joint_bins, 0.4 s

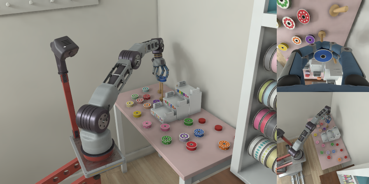R joints -35 60 36 -8 89 31, 928 397 177, 1 -16 -99, 100 8 0, 0, tips 18 -9 141, 18 4 139, -18 33 146, -18 -33 146. Torso joints 366. Base. Camera 84 -997 856, 38 81 -44, 89 -45 -6

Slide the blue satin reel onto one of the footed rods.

127 125 139 126 121 131 26 128 117 132 128 143 135 128 144 133 128 112 133 128 128 128 128
